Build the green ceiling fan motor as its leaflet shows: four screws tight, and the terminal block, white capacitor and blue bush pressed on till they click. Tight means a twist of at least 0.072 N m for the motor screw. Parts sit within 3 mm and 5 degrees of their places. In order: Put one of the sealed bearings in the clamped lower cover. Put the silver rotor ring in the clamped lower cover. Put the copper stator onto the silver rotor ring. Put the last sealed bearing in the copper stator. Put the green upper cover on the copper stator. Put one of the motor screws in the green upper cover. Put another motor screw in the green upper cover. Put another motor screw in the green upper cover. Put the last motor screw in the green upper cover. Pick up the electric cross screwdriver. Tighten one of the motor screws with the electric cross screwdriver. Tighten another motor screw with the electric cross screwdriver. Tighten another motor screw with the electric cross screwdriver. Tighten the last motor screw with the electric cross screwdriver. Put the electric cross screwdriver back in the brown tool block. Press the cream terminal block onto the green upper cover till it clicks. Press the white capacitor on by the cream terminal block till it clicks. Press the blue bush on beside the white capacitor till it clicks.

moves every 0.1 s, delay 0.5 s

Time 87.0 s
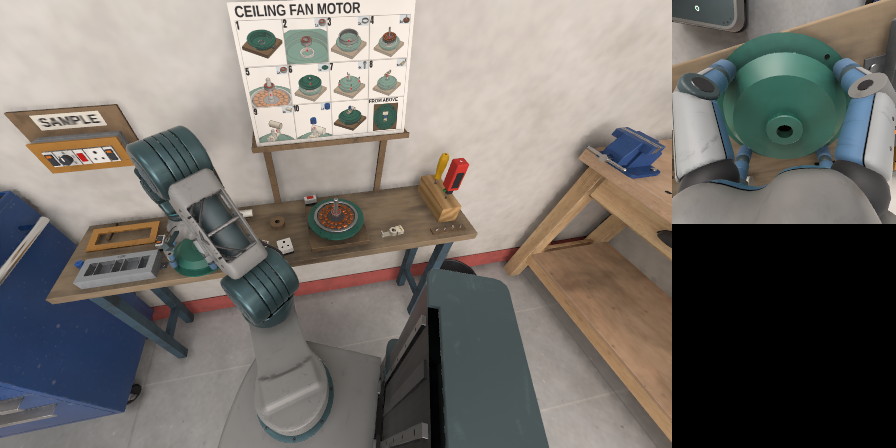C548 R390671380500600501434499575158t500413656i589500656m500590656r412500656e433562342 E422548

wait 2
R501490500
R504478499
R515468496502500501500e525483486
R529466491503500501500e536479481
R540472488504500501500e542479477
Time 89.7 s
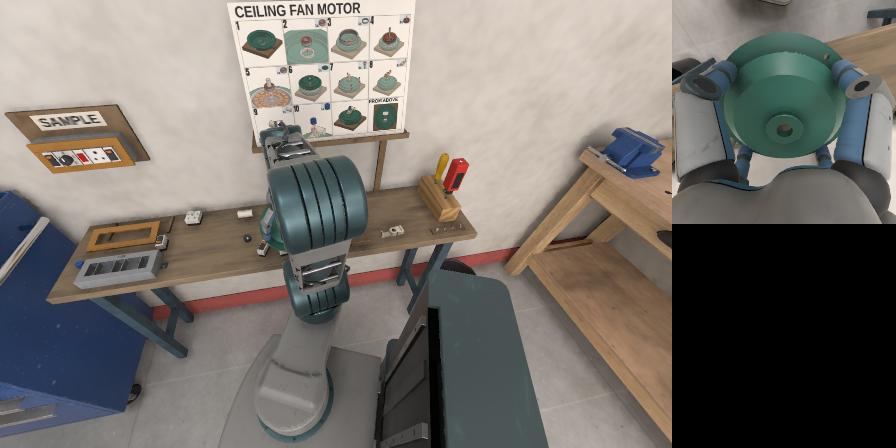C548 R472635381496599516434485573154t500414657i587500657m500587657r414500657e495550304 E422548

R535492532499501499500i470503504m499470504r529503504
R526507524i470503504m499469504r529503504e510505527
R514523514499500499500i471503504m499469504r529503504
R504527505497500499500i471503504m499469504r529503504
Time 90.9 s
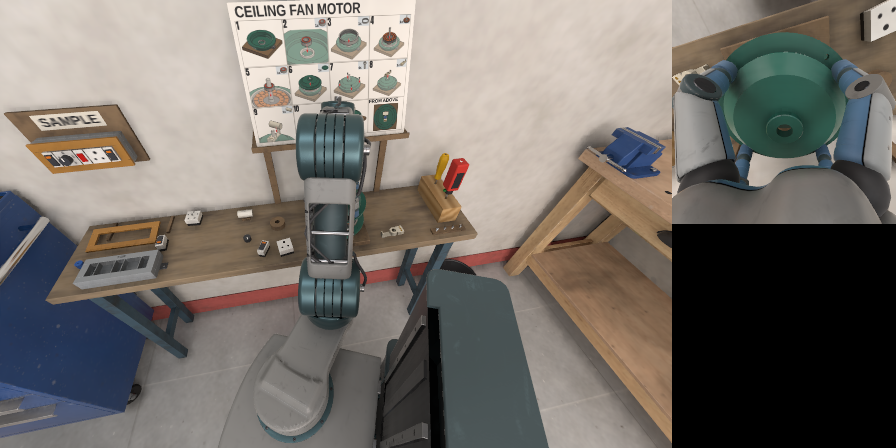C548 R501641408499600506433495574154t500414657i587500657m500587657r414500657e499552336 E422548

Ri471504504m498469504r529504504
Ri471504504m498469504r529504504
Ri471504504m498469504r529504504
Ri471504504m498469504r529504504
Ri471504504m498469504r529504504
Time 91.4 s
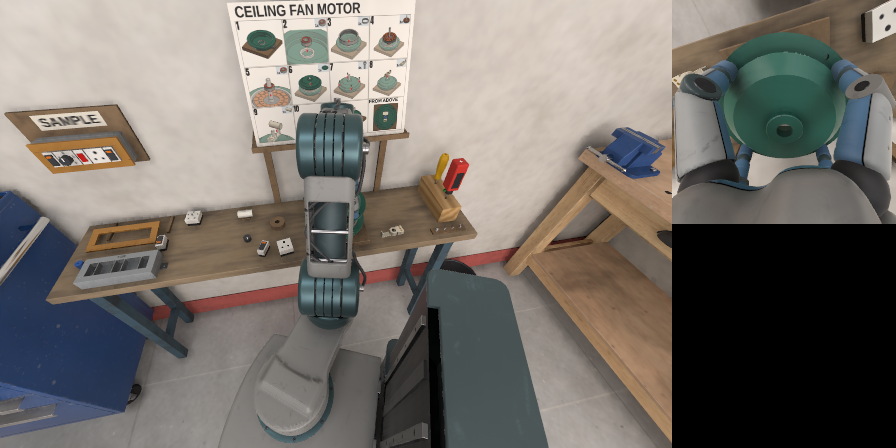C548 R501642408499600505433496575154t500414657i587500657m500587657r414500657e498552337 E422548

Ri471504504m498469504r529504504
R500500500i471504504m498469504r529504504
R499502500i471504504m498469504r529504504
R499504499499500500500i471504504m498469504r529504504
R499504499i471504504m498469504r529504504
R500505500i471504504m498469504r529504504
R500505500i472504504m498469504r529504504
R500505500i472504504m498469504r529504504
R500504500i472504504m498469504r529504504
R500504499i472504504m498469504r529504504
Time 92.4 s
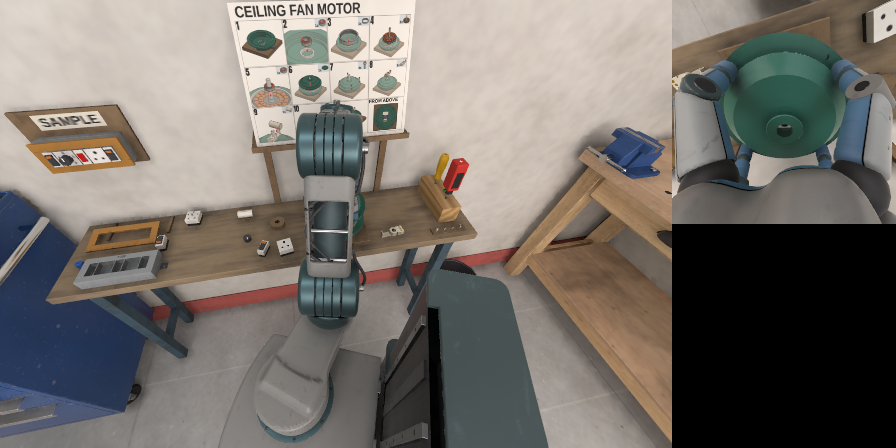C548 R500644408499600505433496575154t500414657i587500657m500587657r414500657e498552338 E422548

R500504499i472504504m498469504r529504504
R500504499i472504504m498469504r529504504
R500504500i472504504m498469504r529504504
R500505500i472504504m498469504r529504504
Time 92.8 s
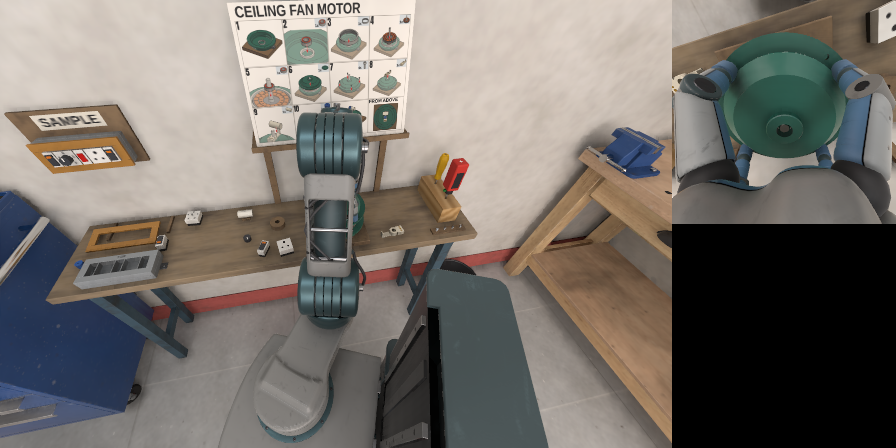C548 R500646408499600504433496575154t500414657i587500657m500587657r414500657e498553339 E422548

R500505500i472504504m498469504r529504504
R500504500i472505504m498469504r529505504
R500504500i472505504m498469504r529505504
R500504499i472505504m498469504r529505504
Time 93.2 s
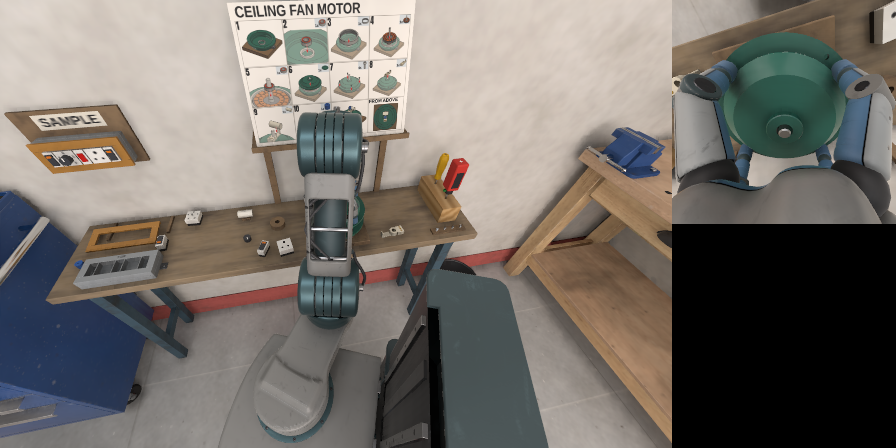C548 R501649408499600504433496575154t500414657i587500657m500587657r414500657e498553340 E422548

R500505499i472505504m498469504r529505504
R500504499i472505504m498469504r529505504
R500504500i472505504m498469504r529505504
R500504500t499518504i472505504m498469504r529505504
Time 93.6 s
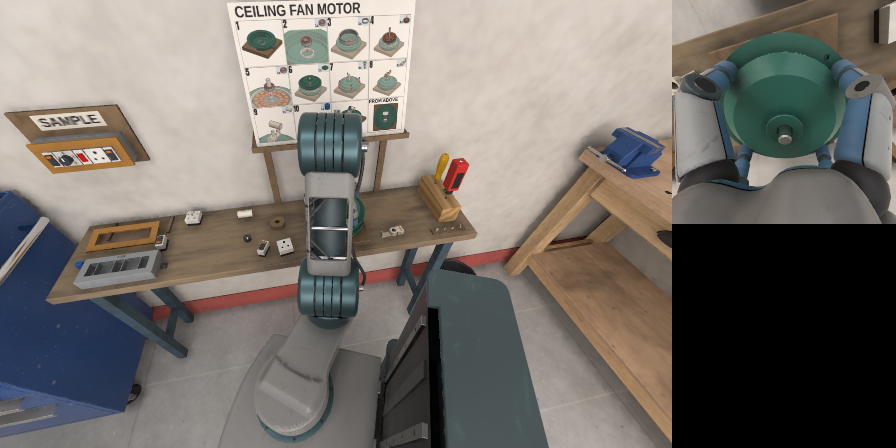C548 R501651408499600504433496575154t500414657i587500657m500587657r414500657e498554341 E422548

R500505500i472505504m498469504r529505504
R500505500i472505504m498469504r529505504
R500504500i473505504m497469505r529505504
R499504500i473505504m497469504r530505503
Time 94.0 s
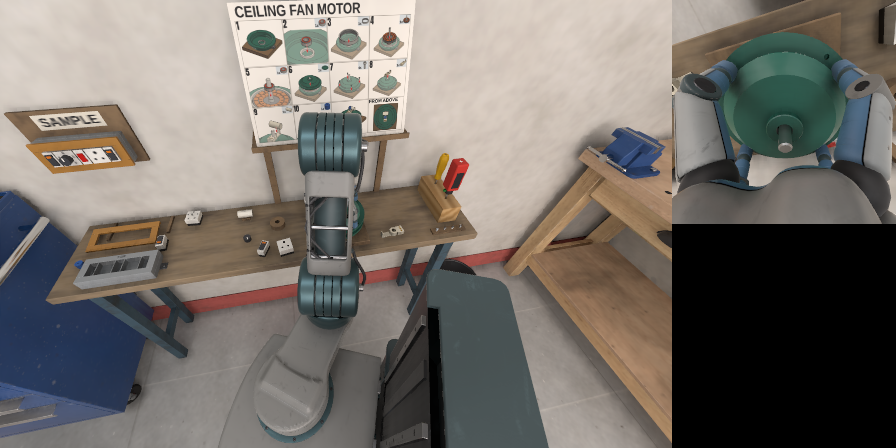C548 R501654408499600504433496575154t500414657i587500657m500587657r414500657e498554342 E422548

R500504500i473505504m497469504r530505503
R500505500i473505504m497469504r529505504
R500505499i472505504m497469504r529505504
R500505499501500500500i473505504m497469504r529505504
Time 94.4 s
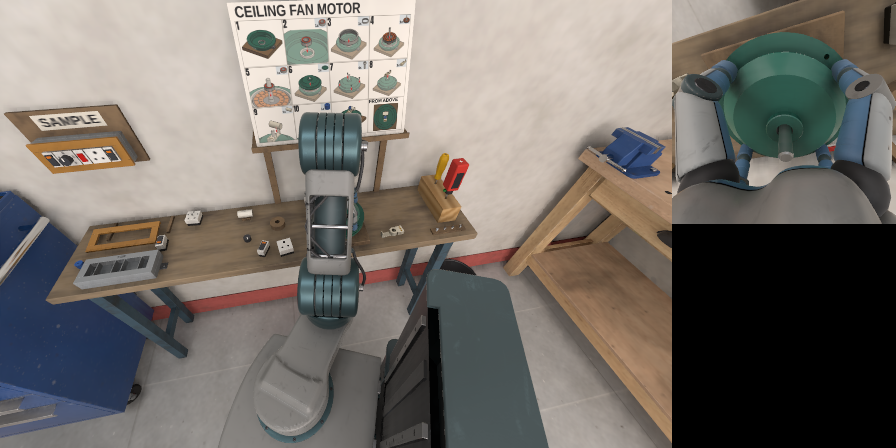C548 R501656408499600504433496575154t500414657i587500657m500587657r414500657e498555343 E422548

R500498499i473505504m497469504r529505504
Ri473505504m497469504r529505504
Ri473505504m497469504r529505504
Ri473505504m497469504r529505504
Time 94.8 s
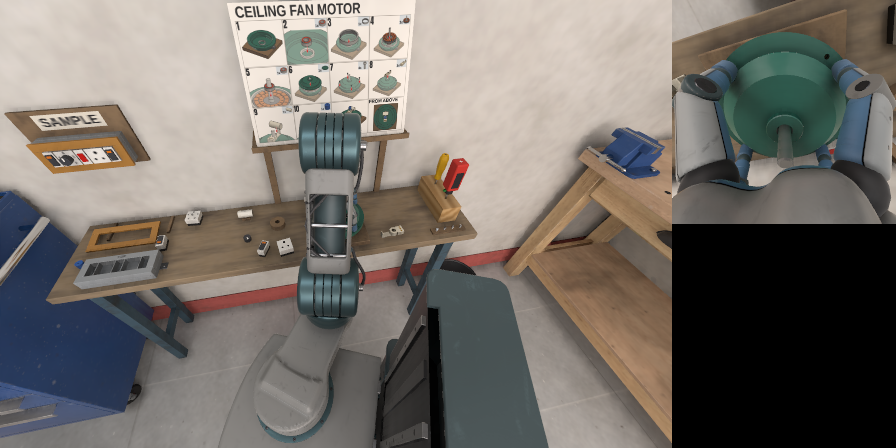C548 R501658409500600503433497575154t500414657i587500657m500587657r414500657e498555344 E422548

Ri473505504m497469504r529505504
Ri473505504m497469504r529505504
R500500500t500509502i486503503m499484503r515503503
Rt500499500i501500500m500499500r501500500
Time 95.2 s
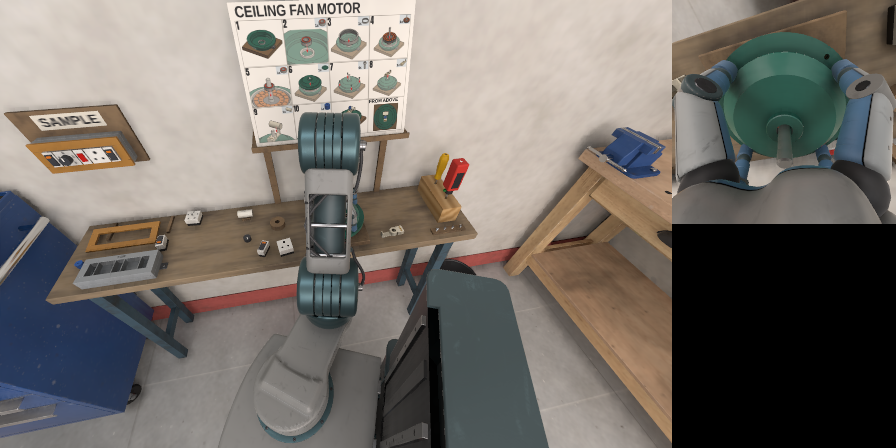C548 R500657408500600503433497575154t500414657i587500657m500587657r414500657e498555344 E422548

Rt500498500i502500500m500502500r498500500
R500500500t500496500i504500500m500504500r496500500
Rt500490499i509500499m500510499r489500499
Rt500486496i511500497m500511497r488500497
Rt500488495i508500497
Rt500494497i503500498m500503498r497500498
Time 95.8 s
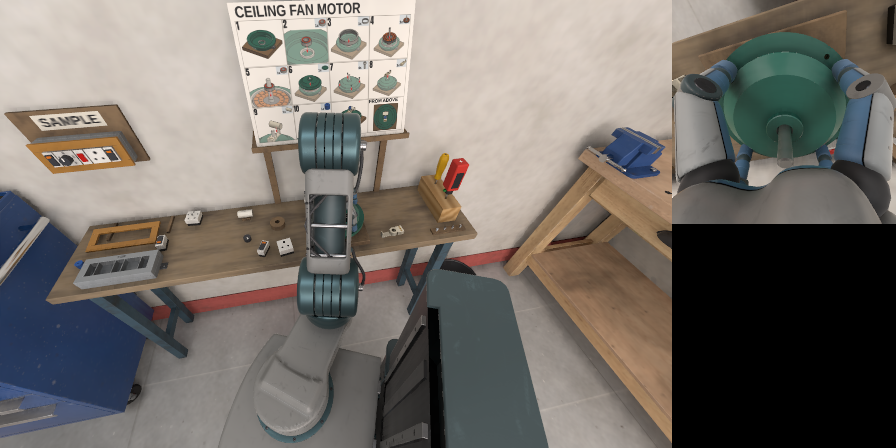C548 R501658408500600504434497575156t500413657i588500657m500588657r413500657e498555344 E422548

Rt500501500r499500499
hold
Rt500503501
hold
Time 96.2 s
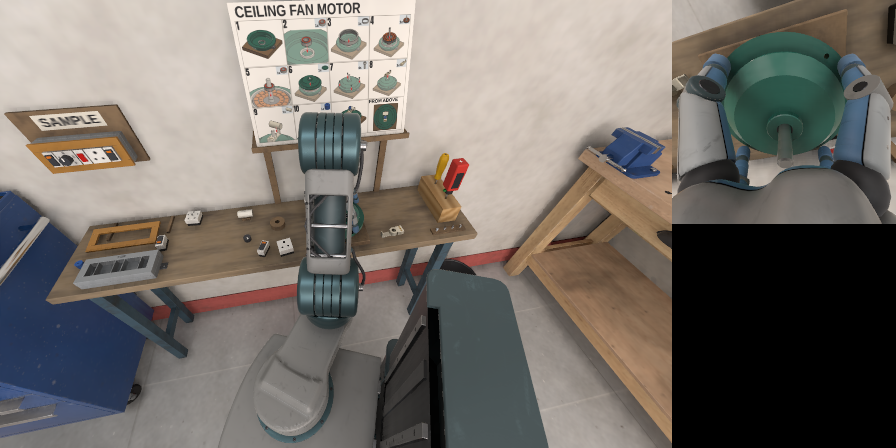C548 R501658408500600504433496575160t500403656i597500656m500596656r404500656e498555344 E422548

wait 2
R500490500t500505502i497500502m500497502r504500502
R501480499501500500500
R505472496504502500500t500504502i497500502m500497502r504500502
R510470492507504500500t500502502i497500502m500497502r503500502
R515472487511505500500
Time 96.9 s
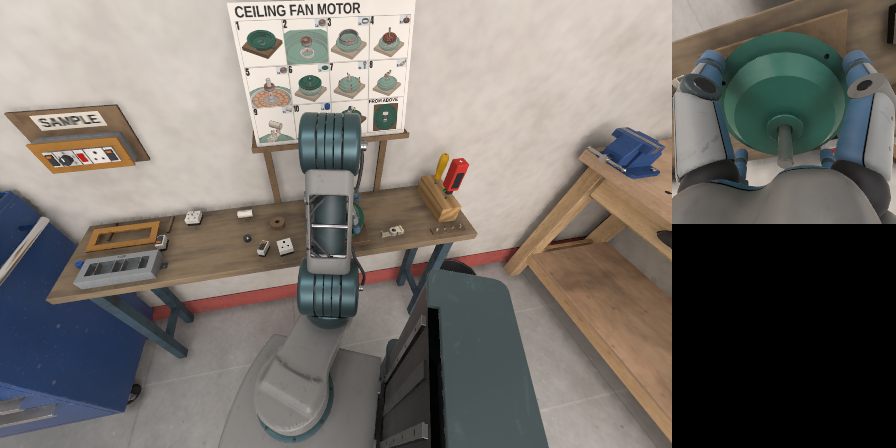C548 R501658408499600505433496575160t500400654i600500654m500599654r401500654e498555344 E422548

R518477484514506500500r501500501
R522479482513507502500
R523480482511508503500
R521483484509507503500
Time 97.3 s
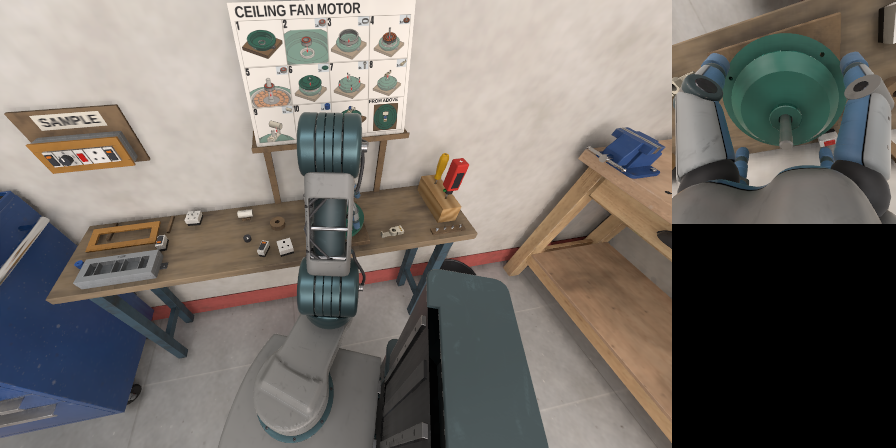C548 R501651408500600507434494575160t500405656i597500655m500597656r404500656e499553339 E422548

R516487487506505503500
R511492491503503502500
R508495495502502502500
hold
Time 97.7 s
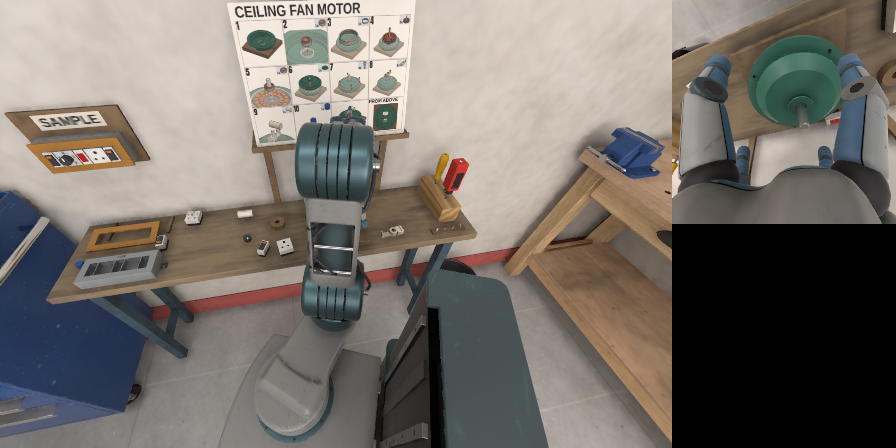C548 R509640402500597525441480578160t500406657i595500657m500595657r405500657e501549320 E422548

R501499499
hold
hold
Rt500506503i496500502m500496502r503500502
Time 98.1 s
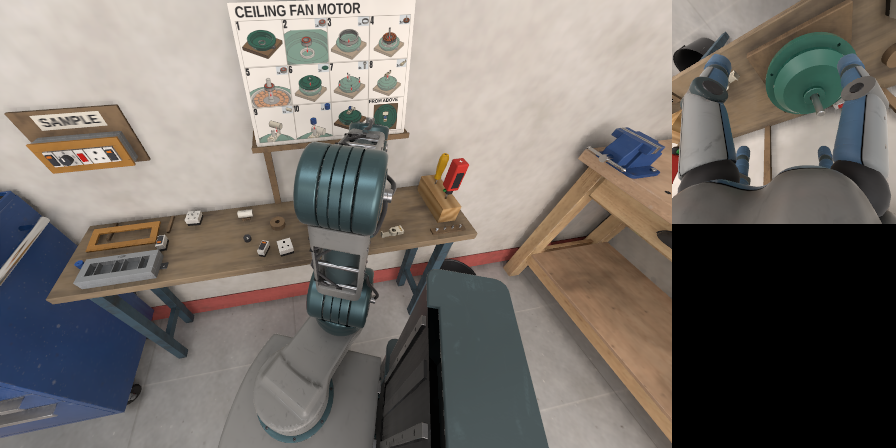C548 R516634397499594534448470580160t500406657i595500657m500595657r405500657e502548308 E422548

Rt500534511i480500508m500483507r517500507
Rt500569509i455500512m500461511r539500511
Rt500594494i444500509m500441509r561500509
Rt500589475i450500504r549500505
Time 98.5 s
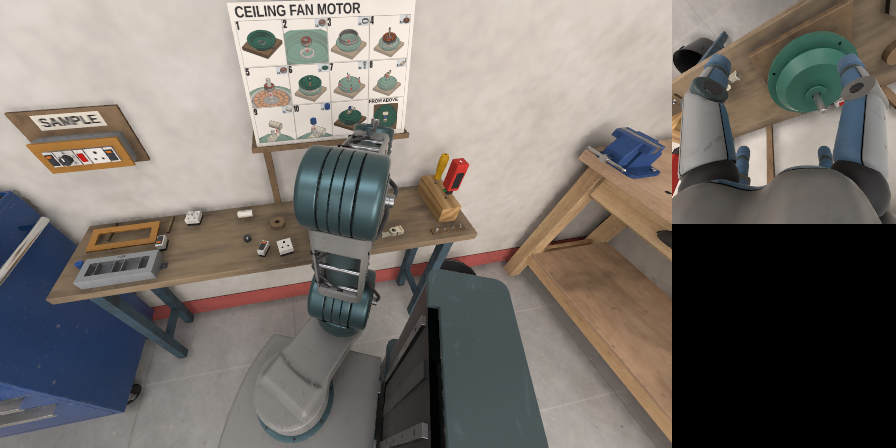C548 R517634396498594535449469580160t500406657i595500657m500595657r405500657e503548307 E422548

Rt500557475i471500500r530500501
Rt500525484m500489500r510500500
Rt500505496i495500499m500496500r504500499
Rt500496502i487500493m500490494r510500494
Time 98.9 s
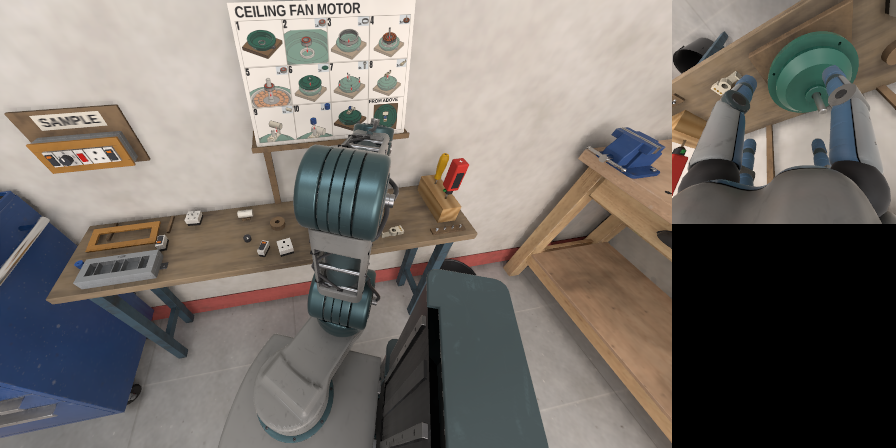C548 R517634396498594535449469580098t500454669i568500667m500571666r429500666e503548307 E422548

Rt500488507i491500480m500481479r511500479
Rt500480510i490500463m500485462r512500462
Rt500485508i499500462m500491464r505500465
Rt500489505i503500477m500493469r499500474
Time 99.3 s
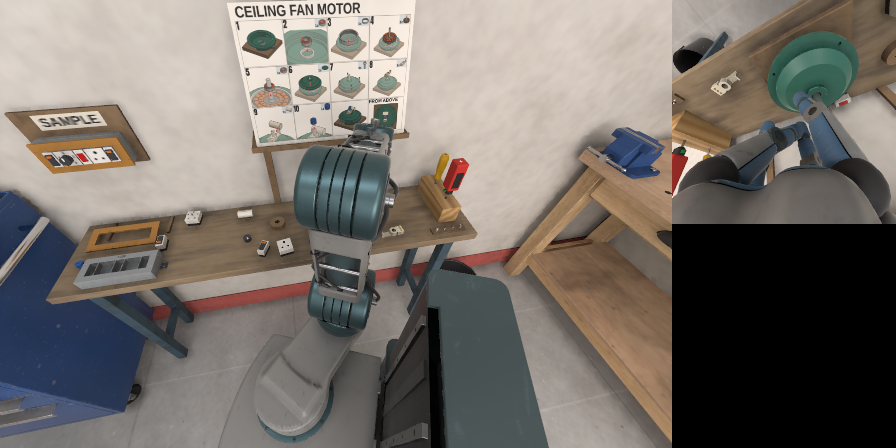C548 R517634396498594535449469580000t500523646i530500668m500536669r467500669e503548307 E422548

Ri503500490m500499487
Rt500495502i503500497m500503497r497500494
Ri501500496m500501496
Rt500491500m500493502r499500498
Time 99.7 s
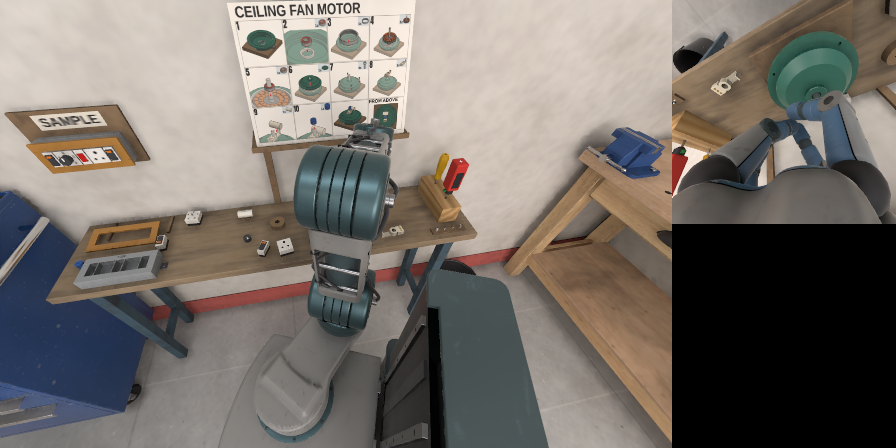C548 R517634396498594535449469580000t500510653i517500644m500525650r482500644e503548307 E422548

Rt500493500m500493502
Rt500497498m500493502
Rt500502496m500498504
Rm500501505
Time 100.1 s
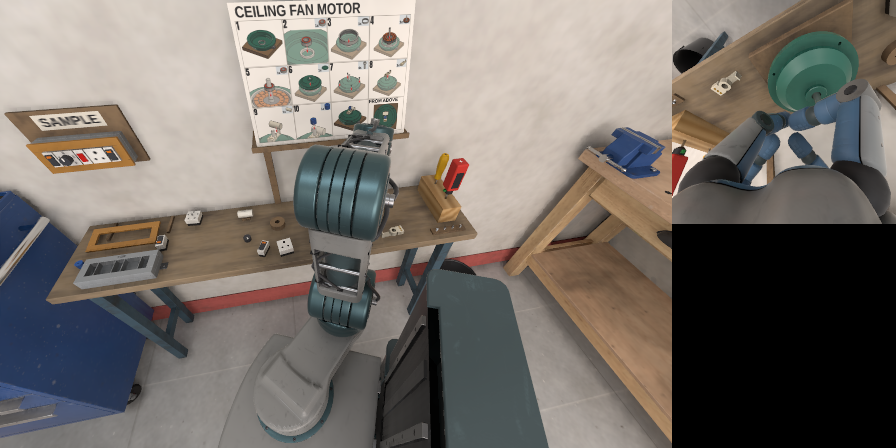C548 R517634396498594535449469580000t500502657i520500627m500521628r480500626e503548307 E422548

Rm500502505
Rm500503505
Rm500503505
Rm500503505
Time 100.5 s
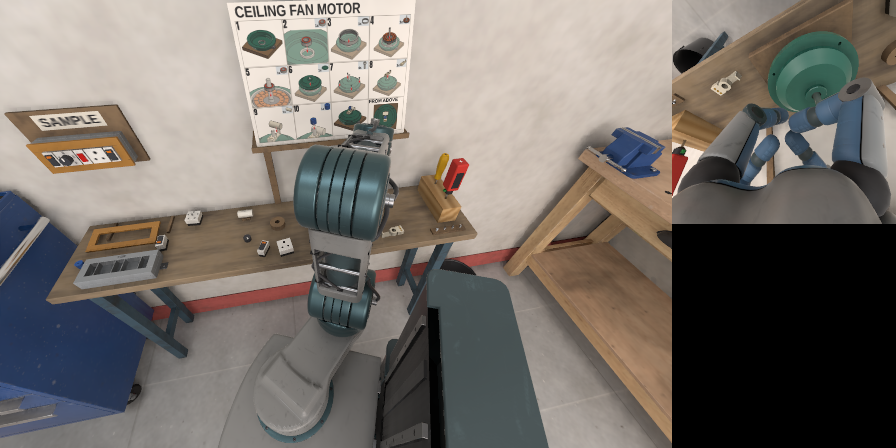C548 R517634396498594535449469580000t500496656i521500624m500514630r479500624e503548307 E422548

Rm500503505
Rm500503505
Rm500504505
Rm500504505
R502500500m500502502
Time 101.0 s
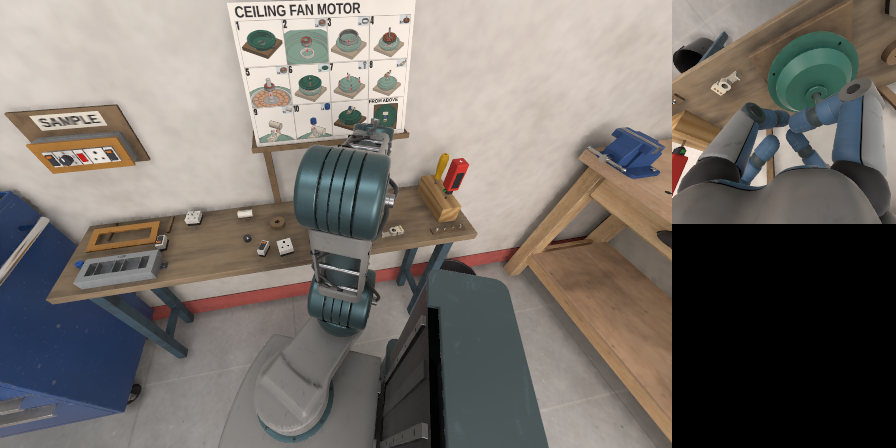C548 R517634396498594535449469580000t500499653i521500624m500517636r479500624e503548307 E422548

R511503500500502499500m500502502
R522506500501504499500m500502502
R534510501502506499500
R543512501503507499500m500502502
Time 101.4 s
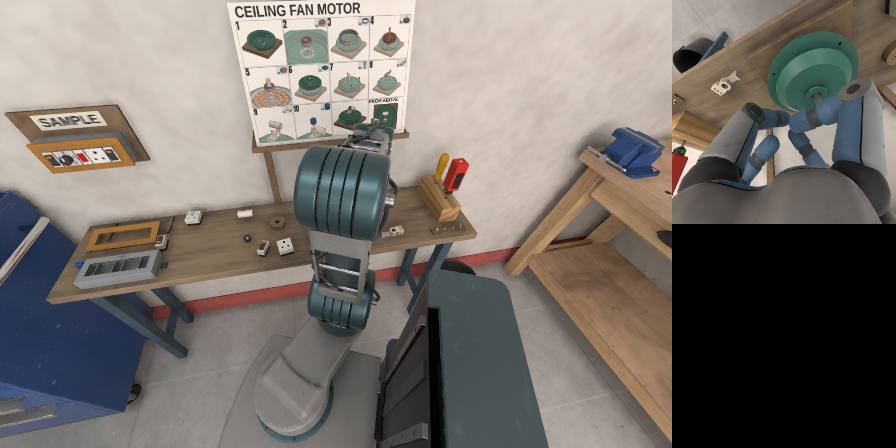C548 R517634396498594535449469580004t500499653i521500624m500521643r479500624e503548307 E422548

R549514501503507500500m500502502e521501511
R551515501503508501500e526502513
R551516501502507501500m500502502
R550516501502507502500m500502502
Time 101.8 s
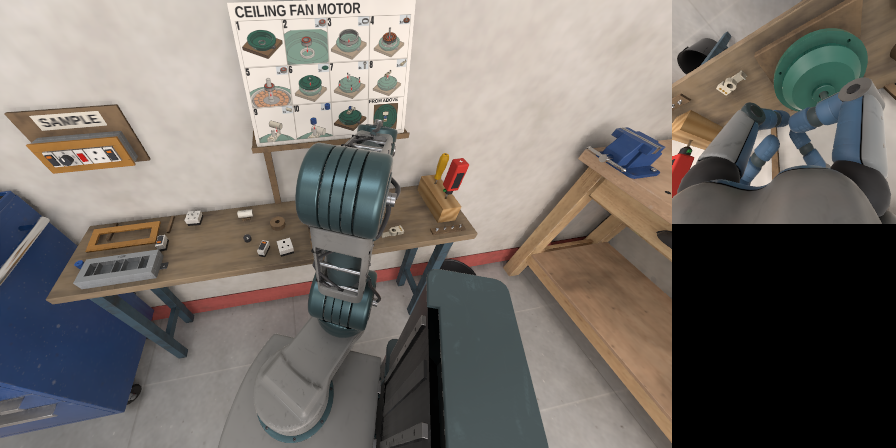C548 R521635396500593536451469581006t500499653i521500624m500524646r479500624e504548308 E422548

R550517501502506503500
R550518500502506504500m500502502
R550519501501506505500m500502502
R549519501501505506500
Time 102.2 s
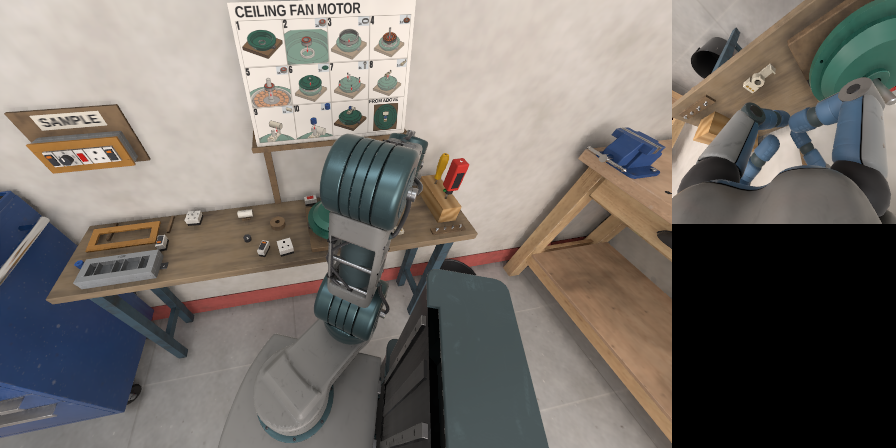C548 R540641397503592539460466585009t500499653i521500624m500526648r479500624e512548313 E422548

R548519501501504506500m500502502
R545518500501504507500m500502502
R536515500501504506500m500502502e531521511
R527511500501503504500m500502502e521518509
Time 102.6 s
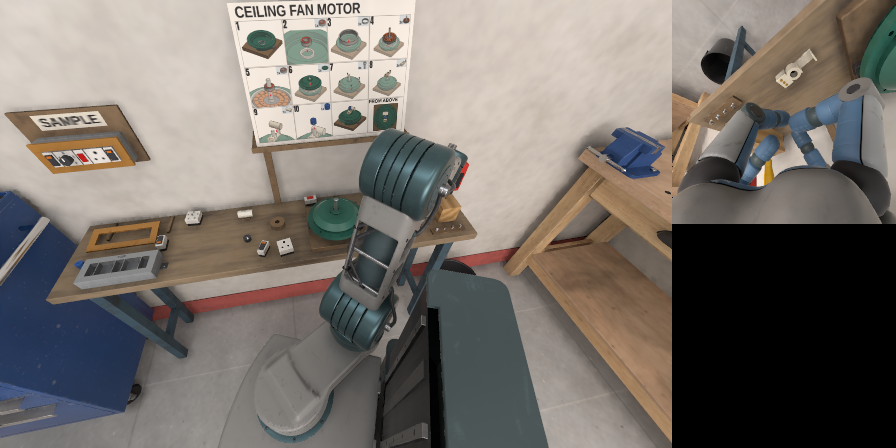C548 R561648398503592540469463587011t500499653i521500624m500528650r479500624e525552320 E422548

R517507501500501503500m500503502e514513506
R511505500
R506502500m500503502
hold
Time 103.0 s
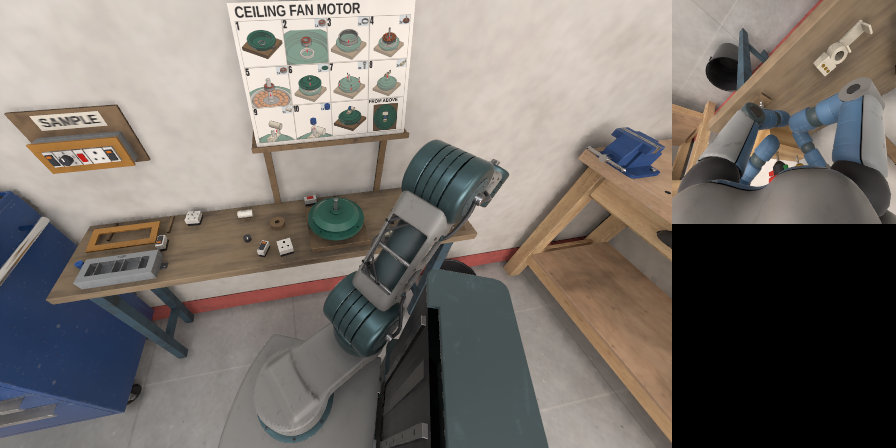C548 R581656398497591540479460589013t500499653i521500624m500531652r479500624e542560326 E422548

Rm500503502
R500500500m500503501
Rm500503501
Rm500502501
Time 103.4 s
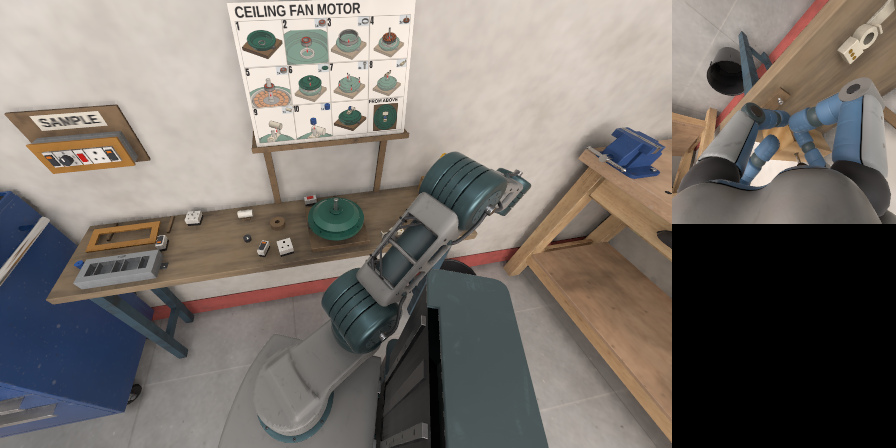C548 R589660398493591540483459590016t500499653i521500624m500534655r479500624e549566329 E422548

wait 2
Rt500511492
hold
Rt500509493
hold
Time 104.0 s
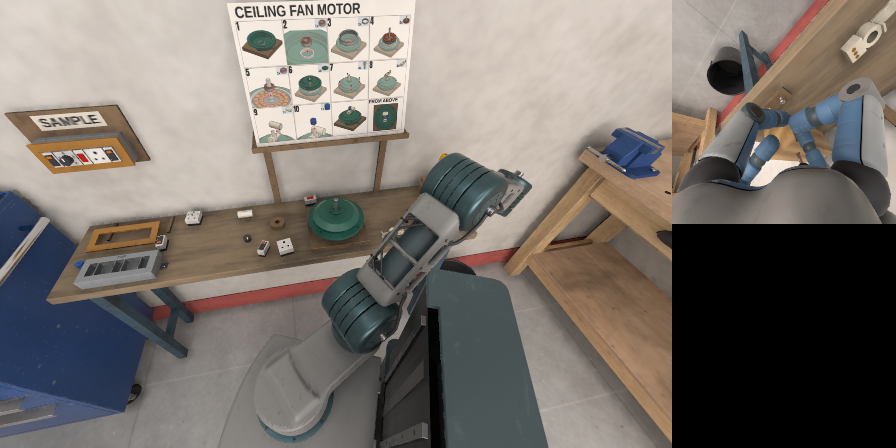C548 R590660398493591541483459589021t500499653i521500624m500539657r479500624e550567329 E422548

hold
hold
hold
hold
hold
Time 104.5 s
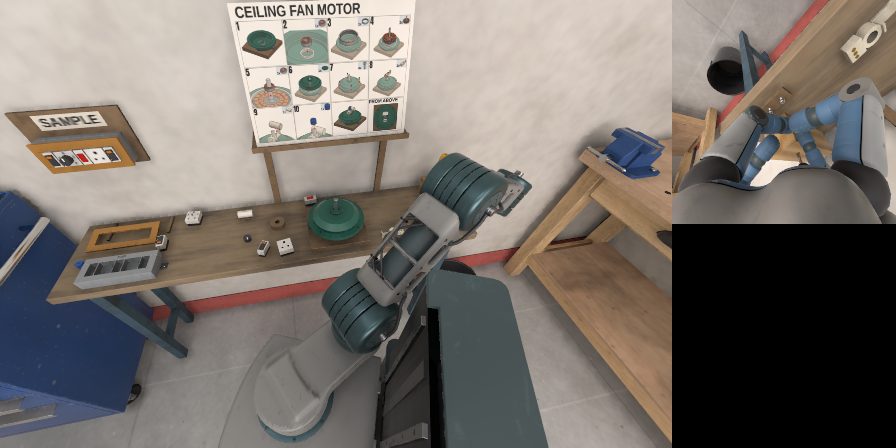C548 R590660398493591541483459589011t500509645i521500624m500539657r479500624e550567329 E422548

R500508499
R500517498
R500523497
R500523497
R500521498
R500517499
R499510501
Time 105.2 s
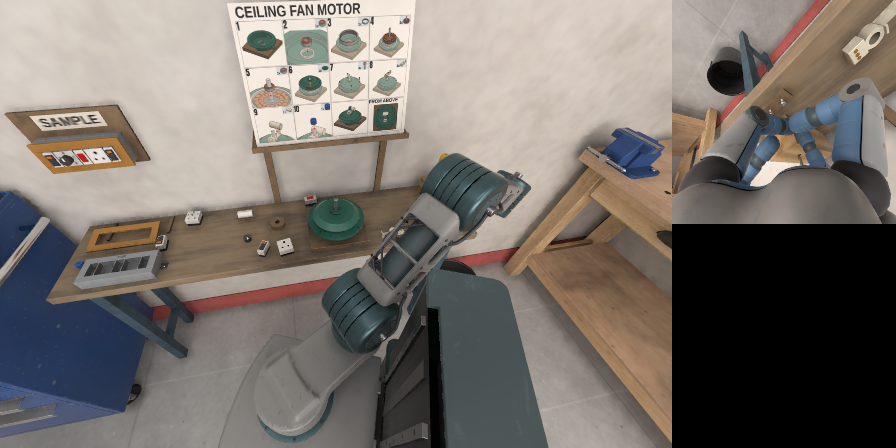C548 R590662398493591541483459590010t500510644i521500624m500539657r479500624e550567329 E422548

R499504503
R499501503
hold
hold
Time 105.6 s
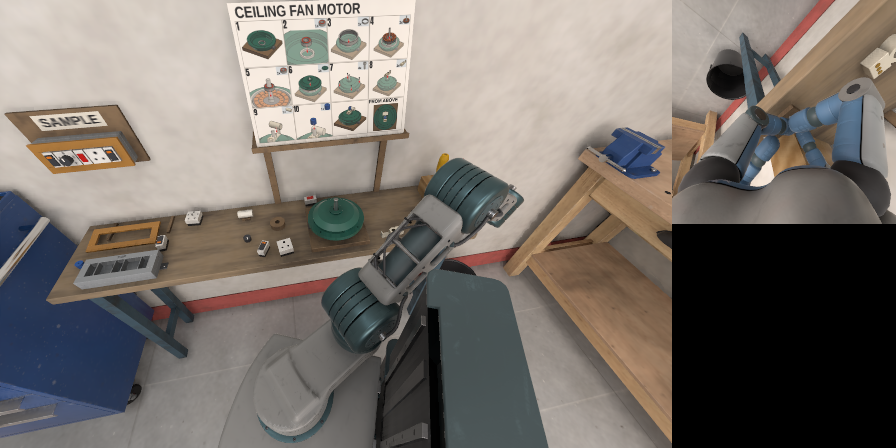C548 R590671397493591541483459589010t500510644i521500624m500539657r479500624e552570331 E422548

R500500500
hold
Rm500497501
hold
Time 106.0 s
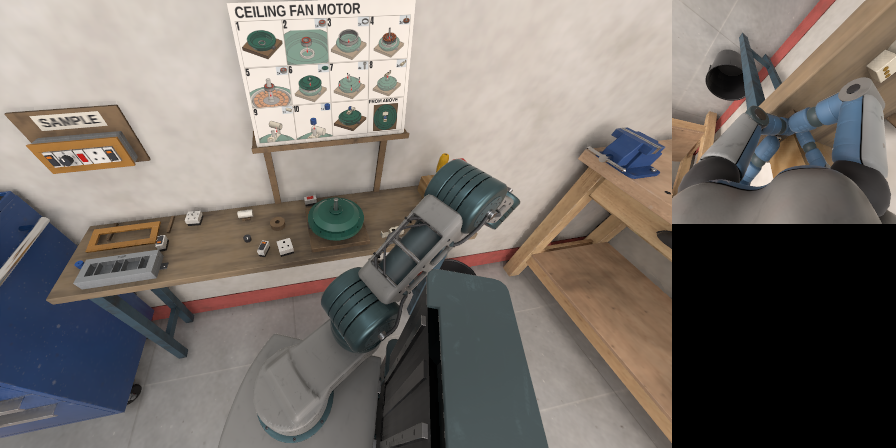C548 R590673398493591541483459589010t500510644i521500624m500539657r479500624e553572332 E422548

Rm500497501
Rm500497501
Rm500497501
Rm500496500
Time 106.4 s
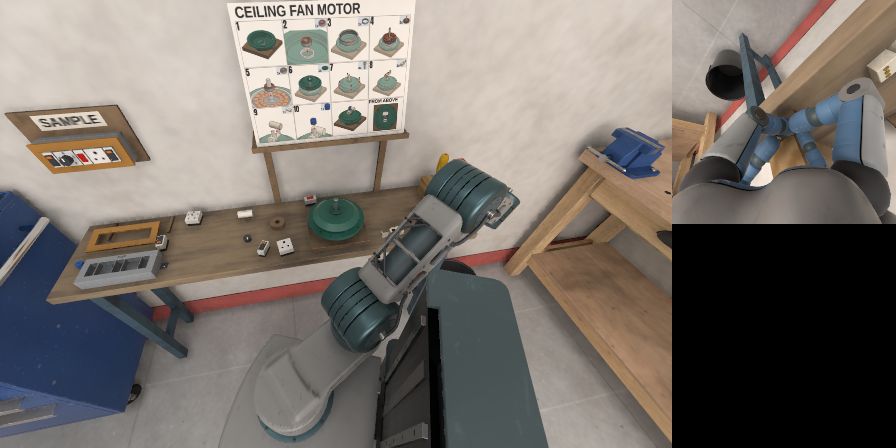C548 R590673398493591541483459589010t500510644i521500624m500539658r479500624e553572332 E422548

Rm500495500
Rm500494499
Rm500494499
Rm500494499
Rt500501499m500493498
Rm500493498
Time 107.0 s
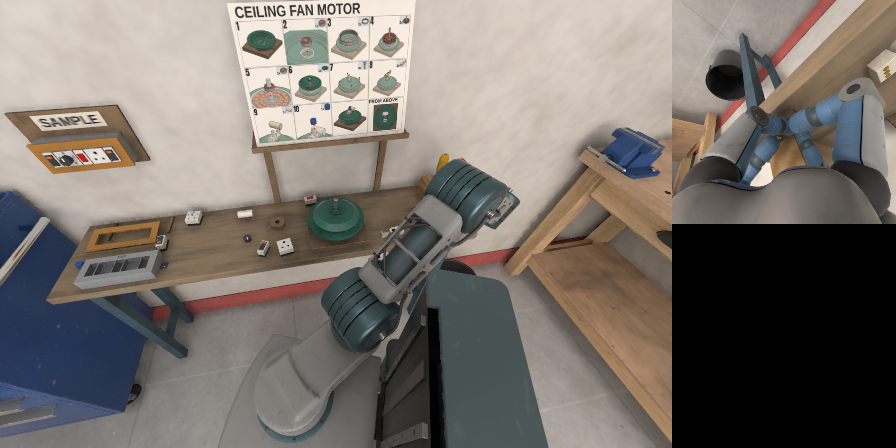C548 R590673398493591541483459589005t500510644i521500624m500533659r479500624e553572332 E422548

Rt500502499m500492497
hold
R500499500
R500497500
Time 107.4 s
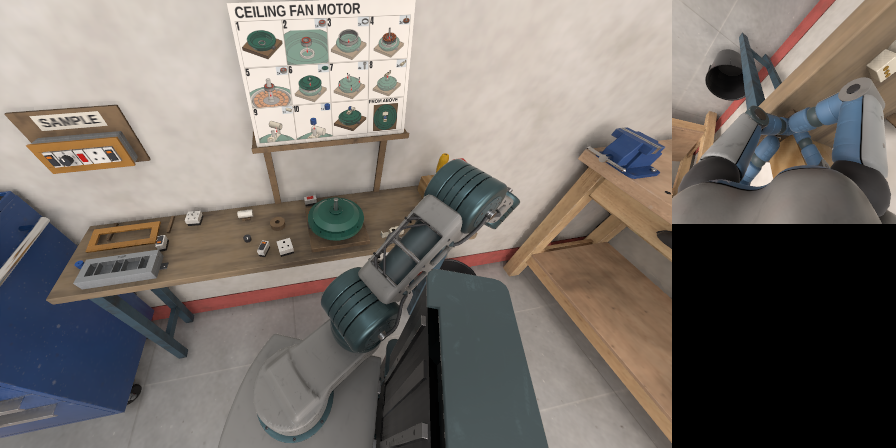C548 R590673398493591541483459589001t500509644i521500624m500530659r479500624e553572332 E422548

R500496500
R500496500
hold
hold
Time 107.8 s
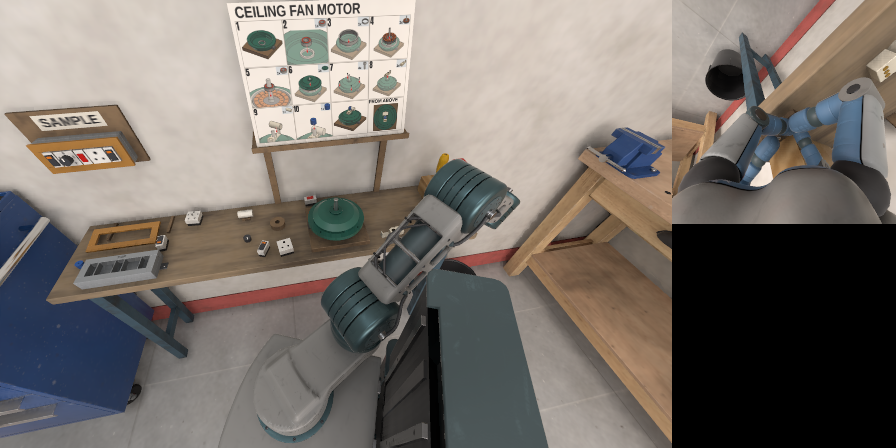C548 R590673398493591541483459589000t500510644i521500624m500529659r479500624e553572332 E422548

hold
R500494500
R497487500
R486484504501498497500
